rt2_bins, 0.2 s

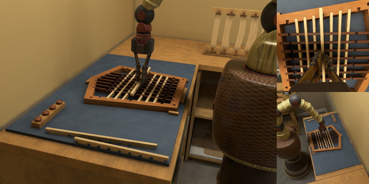R 533 -5 83, 0 0 -100, 100 9 0, 9. Base. Camera 181 1062 537, 29 -86 -42, -94 -34 4

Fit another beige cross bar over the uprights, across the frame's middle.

0 128 126 126 129 129 126 255 128 128 128
